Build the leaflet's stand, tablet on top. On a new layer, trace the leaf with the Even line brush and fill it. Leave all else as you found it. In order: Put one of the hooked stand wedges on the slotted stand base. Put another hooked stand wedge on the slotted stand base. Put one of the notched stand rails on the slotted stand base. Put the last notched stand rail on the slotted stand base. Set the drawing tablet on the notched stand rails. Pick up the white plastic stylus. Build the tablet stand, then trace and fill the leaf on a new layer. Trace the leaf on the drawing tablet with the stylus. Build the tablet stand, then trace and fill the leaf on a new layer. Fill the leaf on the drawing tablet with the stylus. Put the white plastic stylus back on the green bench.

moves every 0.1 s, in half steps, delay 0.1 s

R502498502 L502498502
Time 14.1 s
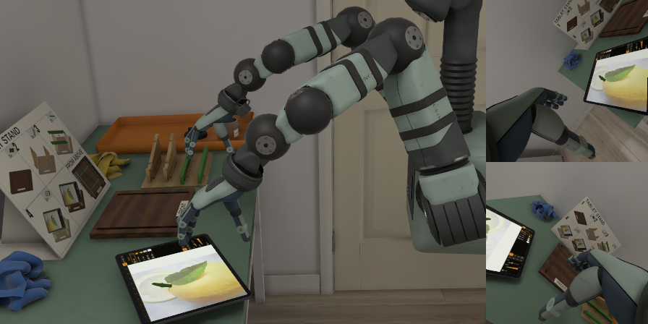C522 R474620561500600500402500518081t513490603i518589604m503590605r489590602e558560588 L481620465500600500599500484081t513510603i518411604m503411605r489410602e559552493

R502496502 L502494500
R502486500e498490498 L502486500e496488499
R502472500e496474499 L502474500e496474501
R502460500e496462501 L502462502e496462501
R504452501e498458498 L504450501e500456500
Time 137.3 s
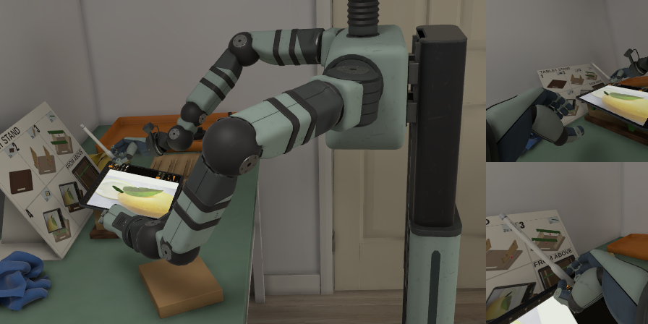C522 R401644622421546461449485585003t515527590i515548591m505538553r491536547e496580647 L428646530489561578582550473033t513484604i518439605m503438605r489438602e491582465

R500508500
R498506500
hold
Rt500508496
R507494503
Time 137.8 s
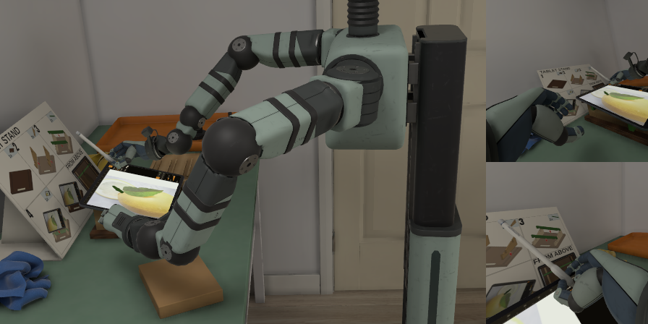C522 R400647622421546460449485585003t515527590i515548591m505538553r491536547e496582646 L428646530489561578582550473033t513484604i518439605m503438605r489438602e491582465

R509488502
R507484503
R508484500
R519492492
R534504479
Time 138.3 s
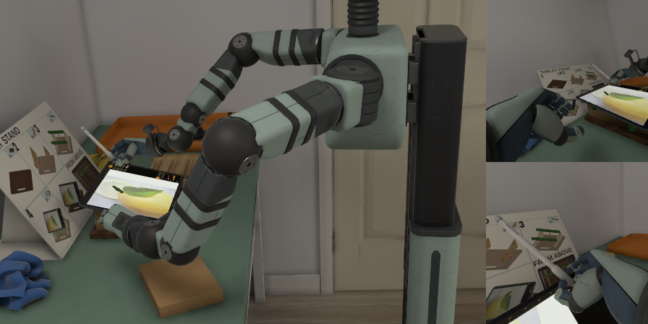C522 R401644622421546461449485585003t514527590i515548591m505538553r491536547e496579647 L428646530489561578582550473033t513484604i518439605m503438605r489438602e491582465

R554512464
R572516453
R581518447
R584520444
R582520442
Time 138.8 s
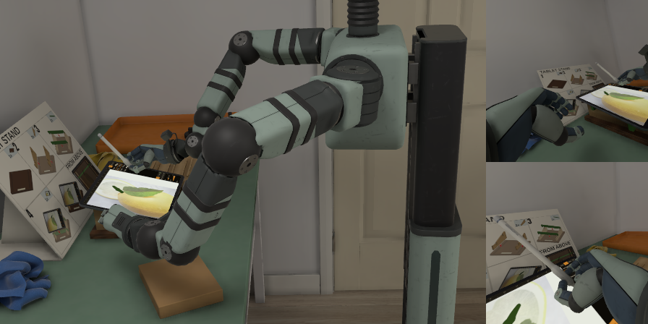C522 R415647612421546461449485585003t514527590i515548591m505538553r491536547e497579648 L428646530489561578582550473033t513484604i518439605m503438605r489438602e491582465

R579520447
R563514458
R543510471
R523504485
hold
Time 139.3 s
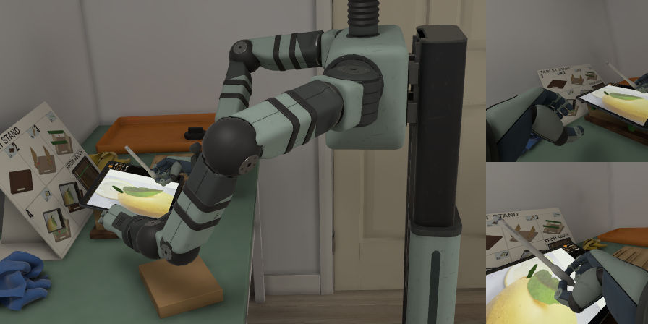C522 R433652600421546461449485585003t514527590i515548591m505538553r491536547e496585647 L428646530489561578582550473033t513484604i518439605m503438605r489438602e491582465

hold
hold
hold
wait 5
R502506498
R501512496t502507497i501495498
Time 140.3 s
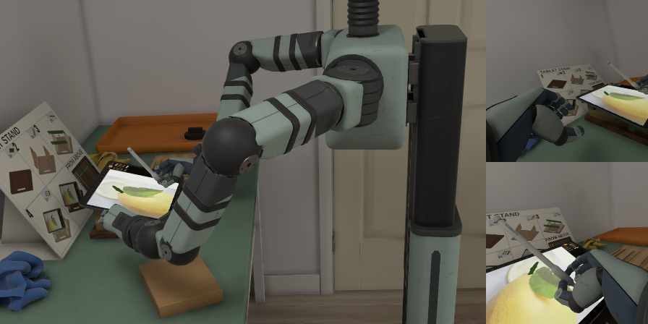C522 R434652599421546460449485585003t514527590i515548591m505538553r491536547e496585646 L428646530489561578582550473033t513484604i518439605m503438605r489438602e491582465

R502514498
R502510502
R500508502
R498506500
R494502499
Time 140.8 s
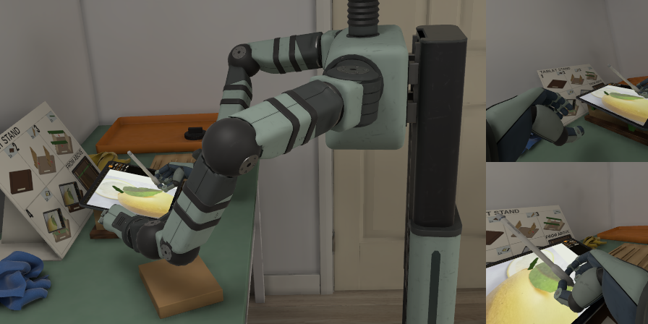C522 R433655598421546460449485585003t514527590i516548591m505538553r491536547e496587644 L428646530489561578582550473033t513484604i518439605m503438605r489438602e491582465

R489496498
R484494499
R481494498
R477492499
R476490501
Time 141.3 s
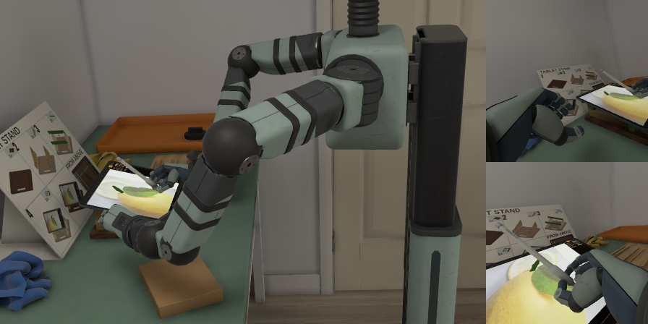C522 R429655598421546460449485585003t514527590i516548591m505538553r491536547e495588643 L428646530489561578582550473033t513484604i518439605m503438605r489438602e491582465

R478492501
R482492500
R484494499
R486494501
R486494501
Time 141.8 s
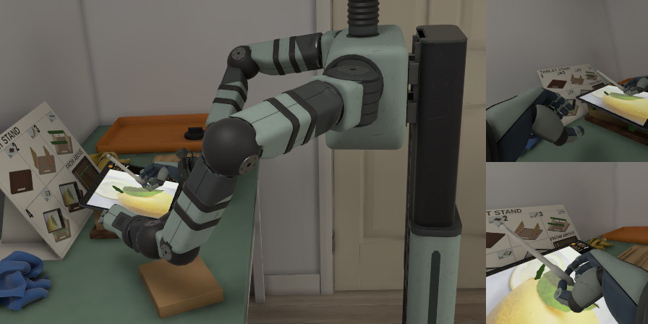C522 R423653597421546460449485585003t514527590i516548591m505538553r491536547e495588642 L428646530489561578582550473033t513484604i518439605m503438605r489438602e491582465

R485494499
R483494497
R483494495
R485494495
R488494492
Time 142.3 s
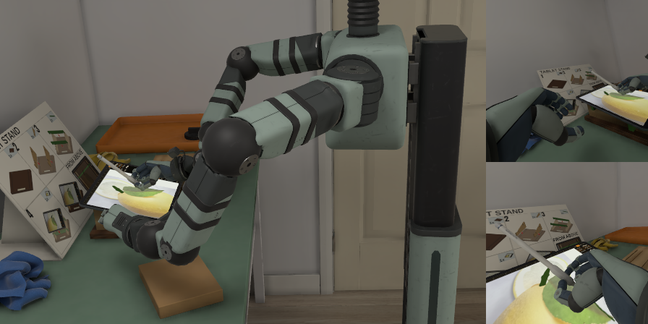C522 R419652596421546460449485585003t514527590i516548591m505538553r491536547e495588641 L428646530489561578582550473033t513484604i518439605m503438605r489438602e491582465

R491496496
R494496499
R492494502
R488494502
R486494501
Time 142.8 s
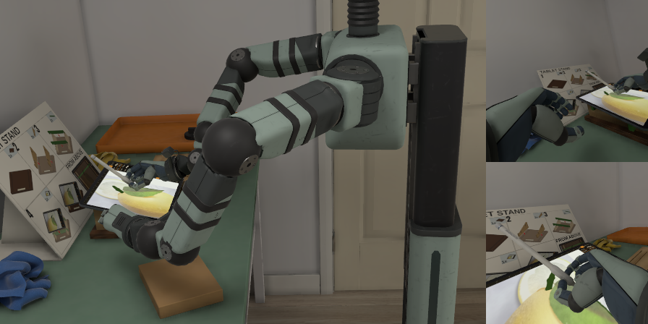C522 R415652595421546461449485585003t514527590i516548591m505538553r491536547e494589639 L428646530489561578582550473033t513484604i518439605m503438605r489438602e491582465

R486494501
R485494499
R485494497
R487494497
R489494494
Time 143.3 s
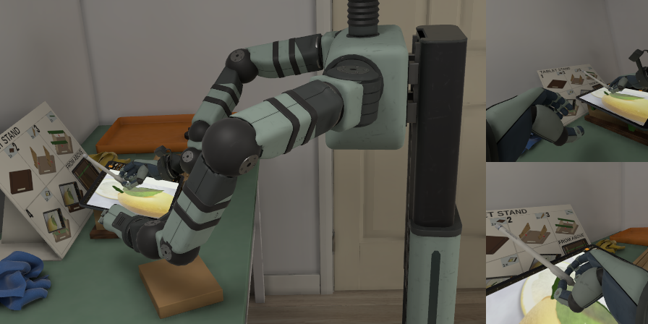C522 R411650595421546460449485585003t514527590i516548591m505538553r491536547e494589638 L428646530489561578582550473033t513484604i518439605m503438605r489438602e491582465

R490496492
R494496489
R497498486
R501498484
R502498481
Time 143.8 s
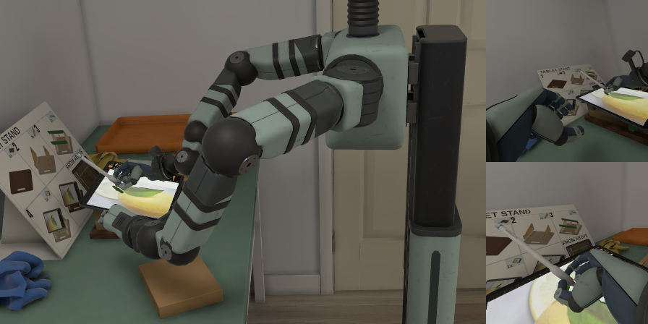C522 R408650592421546460449485585003t514527590i516548591m505538553r491536547e493590635 L428646530489561578582550473033t513484604i518439605m503438605r489438602e491582465

R504498481
R509500484
R511500485
R513502483
R515502483
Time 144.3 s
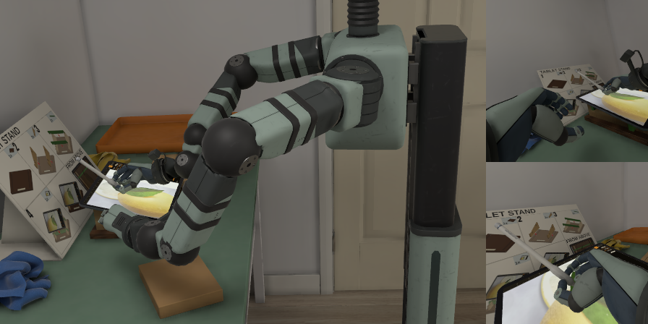C522 R409650587421546461449485585003t514527590i516548591m505538553r491536547e493591632 L428646530489561578582550473033t513484604i518439605m503438605r489438602e491582465

R519504484
R520504488
R521504492
R524502495
R527504501
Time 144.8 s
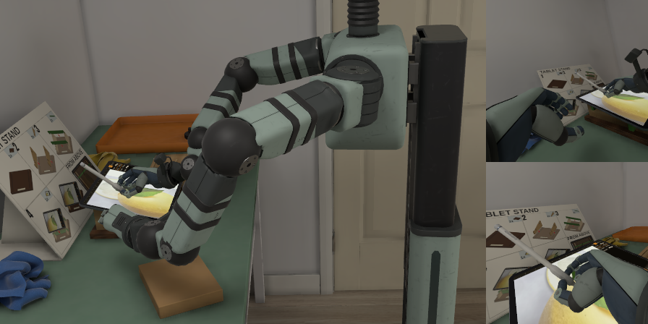C522 R413651583421546460449485585003t514527590i516548591m505538553r491536547e493593631 L428646530489561578582550473033t513484604i518439605m503438605r489438602e491582465

R527506505
R530506506
R530506506
R526506509
R523504514
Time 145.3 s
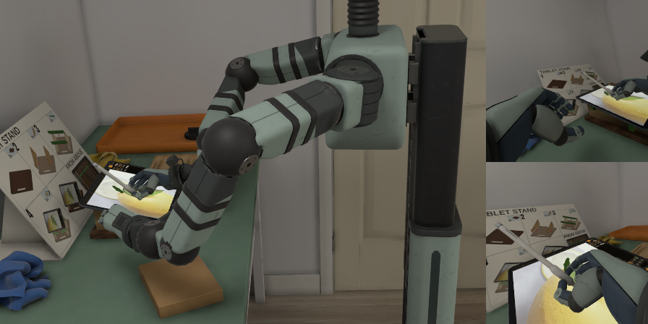C522 R420653583421546460449485585003t514527590i516548591m505538553r491536547e494593633 L428646530489561578582550473033t513484604i518439605m503438605r489438602e491582465

R524504516
R524504518
R522504518
R520502518
R516502517
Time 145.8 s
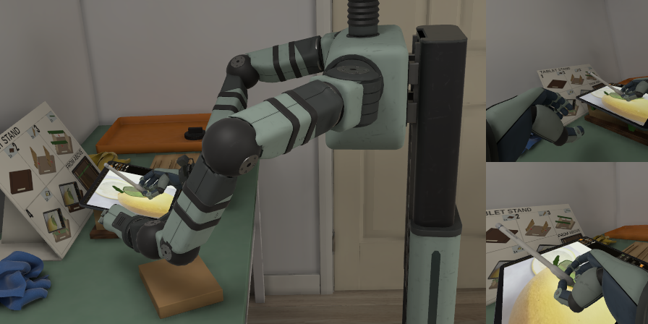C522 R426654587421546460449485585003t514527590i516548591m505538553r491536547e494592637 L428646530489561578582550473033t513484604i518439605m503438605r489438602e491582465

R514502518
R512502518
R512502518
R514502518t502508497
R514500518
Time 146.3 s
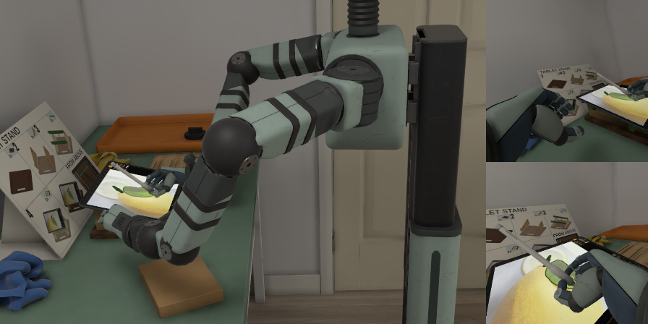C522 R429655591421546460449485585003t515527590i516548591m505538553r491536547e495591640 L428646530489561578582550473033t513484604i518439605m503438605r489438602e491582465

R514502520
R513502522
R512500526
R510500527
R508498519
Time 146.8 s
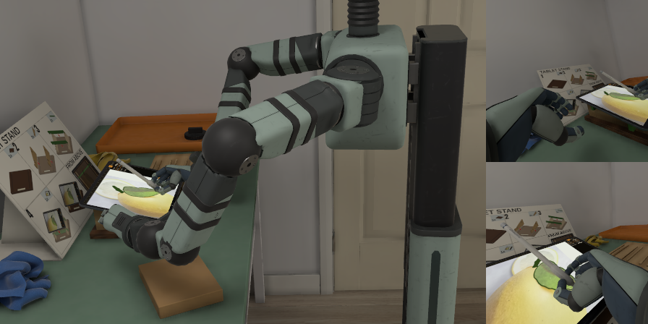C522 R432656597421546460449485585003t515528591i516548591m505538553r491536547e495588643 L428646530489561578582550473033t513484604i518439605m503438605r489438602e491582465

R508494509
R507486503
R506482501
hold
hold
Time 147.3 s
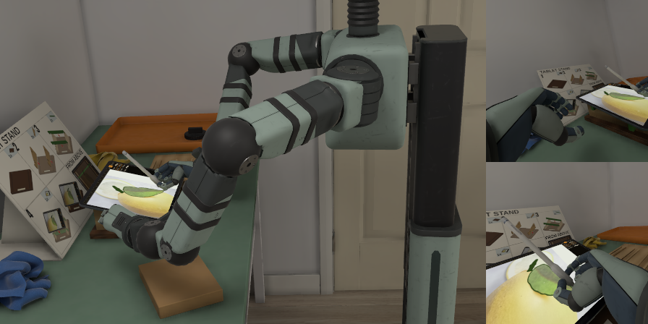C522 R433654599421546460449485585003t515528591i516548591m505538553r491536547e496586645 L428646530489561578582550473033t513484604i518439605m503438605r489438602e491582465

R502498502
hold
R501498504
R498496519
R492494540
R485490566
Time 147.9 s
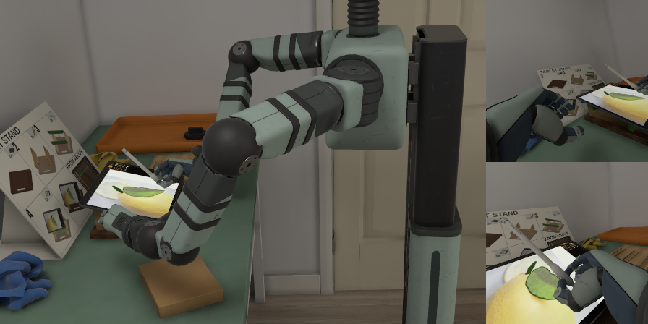C522 R433653601421546460449485585003t515528591i516548591m505538553r491536547e496585646 L428646530489561578582550473033t513484604i518439605m503438605r489438602e491582465

R480488584
R481488575
R487490556
R494494530
hold
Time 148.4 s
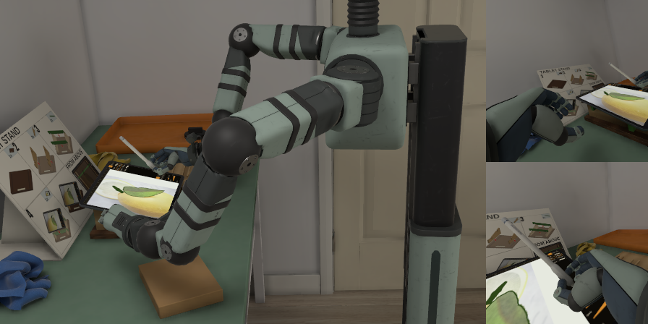C522 R428651618421546460449485585003t515528591i516548591m505538553r491536547e497574648 L428646531489561578582550473033t513484604i518439605m503438605r489438602e491582465

hold
hold
hold
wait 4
R499504504
R495510507
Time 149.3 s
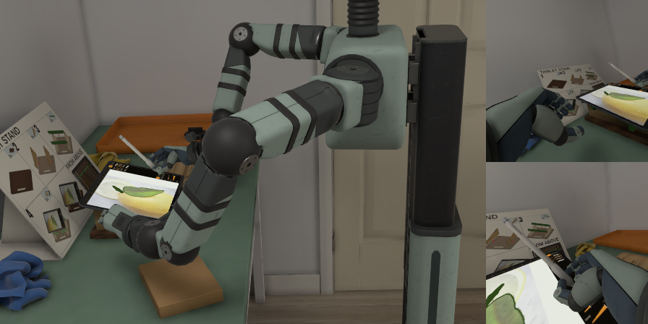C522 R428651618421546461449485585003t515528591i516548591m505538553r491536547e497574649 L428646530489561578582550473033t513484604i518439605m503438605r489438602e491582465

R497512505
R498510502
R500508500
R500506500
hold
